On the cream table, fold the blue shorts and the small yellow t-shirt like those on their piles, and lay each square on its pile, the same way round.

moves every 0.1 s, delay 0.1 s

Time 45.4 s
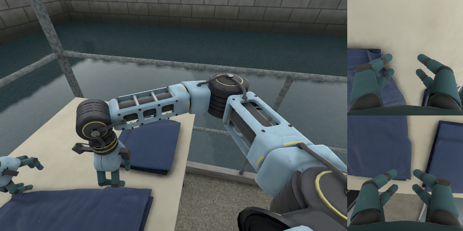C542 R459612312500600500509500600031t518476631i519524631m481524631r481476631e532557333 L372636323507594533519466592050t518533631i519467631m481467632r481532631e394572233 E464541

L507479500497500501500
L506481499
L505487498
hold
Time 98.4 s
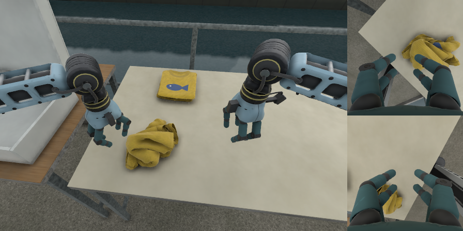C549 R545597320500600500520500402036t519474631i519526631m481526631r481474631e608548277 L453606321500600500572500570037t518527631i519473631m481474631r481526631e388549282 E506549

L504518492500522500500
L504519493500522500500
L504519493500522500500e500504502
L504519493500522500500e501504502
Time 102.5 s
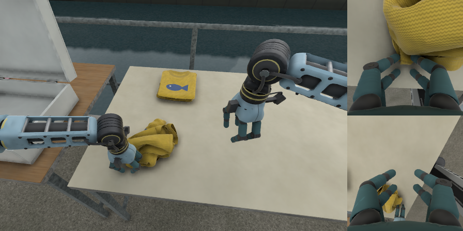C549 R545597321500600500520500402036t519474631i519526631m481526631r481474631e608548277 L458643313501600501600499495020t519518630i519482631m481482631r481518631e391562286 E506549

Lt500497501i500505500r500495500
Lt500497501i500505500m500505500r500495500
Lt500497501i500505500m500505500r500495500
Lt500502500i500505500r500495500
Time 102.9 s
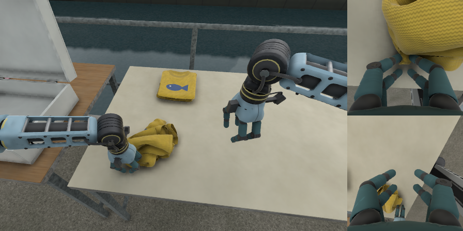C549 R545597321500600500520500402036t519474631i519526631m481526631r481474631e608548277 L458643313500600501600500495011t519514631i519487631m481487631r481512631e391562286 E506549

Li500505500m500505500r500495500
Li500505500m500505500r500495500
Li500505500m500505500r500495500
Lt500503501i500506500m500505500r500495500
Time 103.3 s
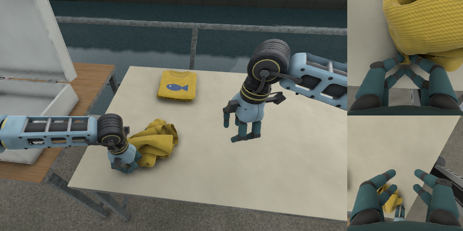C549 R545597321500600500520500402036t519474631i519526631m481526631r481474631e608548277 L458643313500600501600500495007t519515630i519492631m481492631r481507631e392562286 E506549

Li500506500m500505500r500494500
Li500506499m500506499r500494499
Lt500499500i500506497m500508496r500492496
Lt500490497i500518490m500520489r500480489
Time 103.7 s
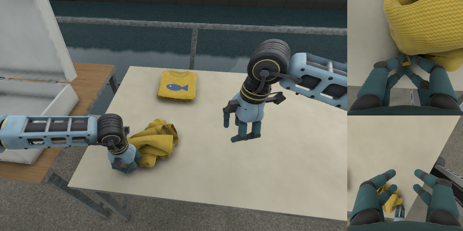C549 R545597321500600500520500402036t519474631i519526631m481526631r481474631e608548277 L458643313500600501600500495003t519516630i519497631m481493633r481506633e392562286 E506549

Lt500482492i500527480m500531479r500470479
Lt500480491i500530478m500533476r500467476
hold
Li500529478
L500502499
Lm500532477
hold
L500502499
L501502499
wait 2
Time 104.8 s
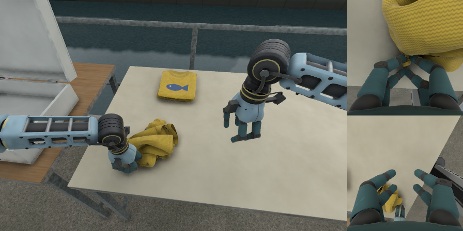C549 R545597321500600500520500402036t519474631i519526631m481526631r481474631e608548277 L459643313500600500600500495000t519514629i519498631m481495631r481504632e392562286 E506549

L501502499
hold
hold
L501501499
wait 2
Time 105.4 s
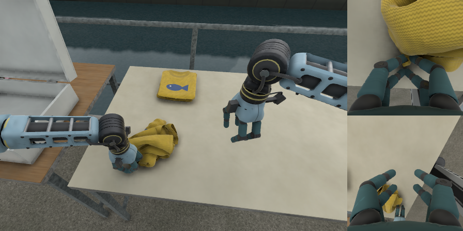C549 R545597321500600500520500402036t519474631i519526631m481526631r481474631e608548277 L459643313500600500600500495000t519514629i519498631m481495631r481504632e392562286 E506549

L501502499
hold
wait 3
L500491499
L499478500
